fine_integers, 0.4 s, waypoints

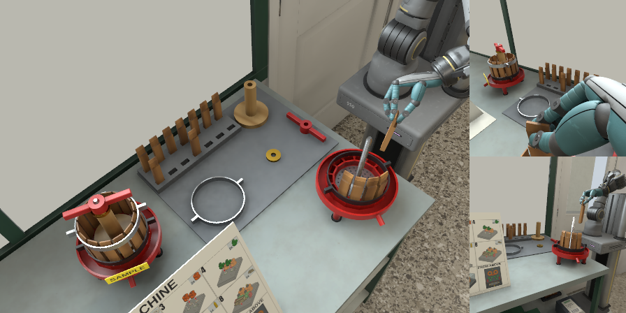R 382 176 333, 72 20 -66, 27 -96 0, 2, tips 12 30 105, 20 44 106, 5 45 105. Base. Camera 1013 409 1024, -37 -46 -80, -73 68 -6
38222,17597,33317,-27428,-3779,-12348,154,1218,3015,10466,1963,4351,10588,527,4508,10542,0,0,0

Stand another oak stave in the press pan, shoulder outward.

37214,19824,23328,-27333,-4032,-12287,0,1356,4240,10101,1948,4215,10444,490,4026,10304,5,7,-1
